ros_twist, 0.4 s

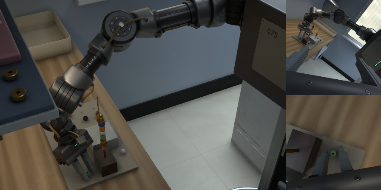R 638 -216 33, -18 41 -89, 91 41 0, 23. L 352 246 335, 12 -99 -12, -93 -15 34, 110. Camera 915 523 972, -41 -65 -64, -84 54 0

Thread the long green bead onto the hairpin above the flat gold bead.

right_twist: {linear: {x: 0.000, y: 0.000, z: -0.003}, angular: {x: 0.00, y: 0.00, z: 0.00}}
right_gripper: {position: 0.012}
left_twist: {linear: {x: 0.000, y: 0.000, z: 0.000}, angular: {x: 0.00, y: 0.00, z: 0.00}}
left_gripper: {position: 0.110}
